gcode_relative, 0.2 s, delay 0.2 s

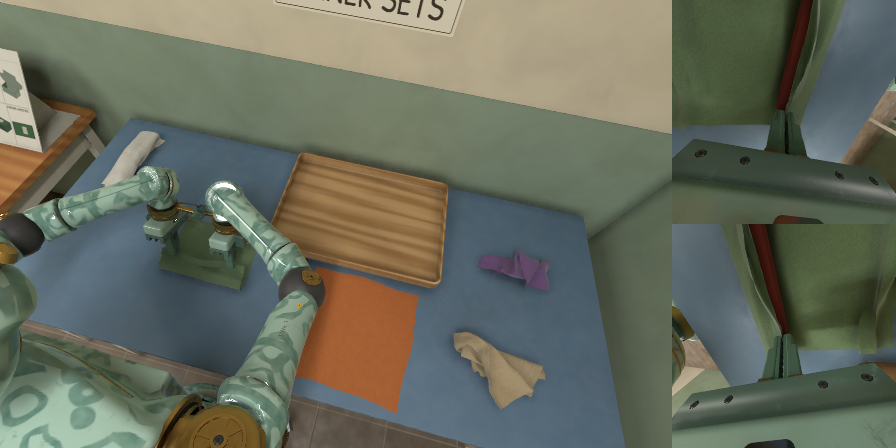R 457 -21 46, -34 -1 -94, 94 0 -34, 2. L 453 141 45, -33 -2 -94, -94 0 33, 2. Base. Camera 136 -342 874, 53 8 -85, 24 -97 5

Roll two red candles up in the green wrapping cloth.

T1 G91 G1 X1.7 Y-0.5 Z-0.4 A0.0 B0.0 C0.0 S3.9
T2 G91 G1 X2.1 Y0.2 Z-1.3 A0.0 B0.0 C0.0 S0.0
